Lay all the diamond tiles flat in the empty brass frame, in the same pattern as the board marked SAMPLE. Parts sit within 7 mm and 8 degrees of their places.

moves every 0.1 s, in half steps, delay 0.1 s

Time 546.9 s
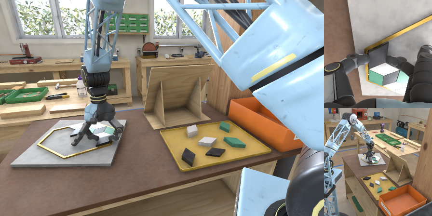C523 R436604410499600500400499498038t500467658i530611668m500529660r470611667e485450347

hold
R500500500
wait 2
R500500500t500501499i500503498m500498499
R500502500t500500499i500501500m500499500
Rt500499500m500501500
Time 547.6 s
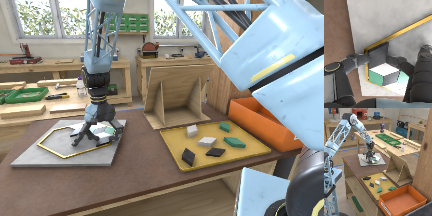C523 R436605410499600500400499498038t500467658i530612668m500529660r470611667e485451348

hold
R500492500t500498500i500498501m500502500
R500484500t500497500i500506496m500504500r500506496
R501476498i500510493r500509493
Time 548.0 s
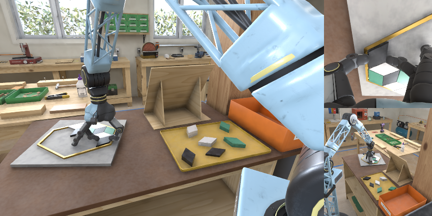C523 R436604410499600500400499498041t500466658i530611668m500530660r470612667e485451348

R504472501i500511491r500510492
R516470502500498500500i500507494r500508494
R533470502500496500500i500505496r500505496
R556476504500494500500i500503497
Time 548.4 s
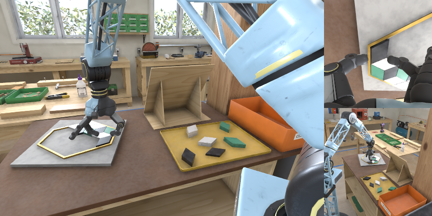C523 R438598410499600500400499497045t500464658i530622659m500533661r470623659e488447346

R577484506500492500500r500501499
R599492510500490500500i500501499
R615498512500488500500
R620500515498488499500i500503497
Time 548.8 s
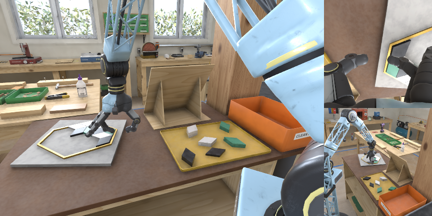C523 R456595412499600501401499490046t500464658i530621660m500533661r470624657e498441346

R620500518500488497500i500504496e556480511
R619500519501488498500e557482509
R619500519498488499500e562486513
R621500523498488499500
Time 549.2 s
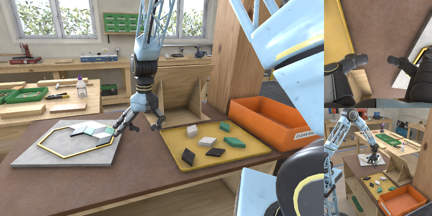C523 R483595415499600501402499480046t500464658i530621660m500533661r470624657e512436349

R619500527501488498500
R617500525501488498500
R617500530498486499500
R617500533498486499500
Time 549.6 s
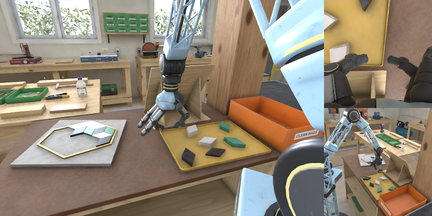C523 R509595420499600500404499471046t500464658i530622660m500533661r470624657e526434352

R616500534501488498500
R615500536501488498500
R615500539501488498500
R616500542501488498500
